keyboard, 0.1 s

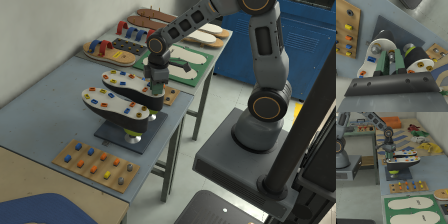R 26 657 890, 1 100 0, 26 -1 -97, 17. Base. Camera 830, 7 65 76, 99 -10 0

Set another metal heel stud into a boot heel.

> i1 e12 x17
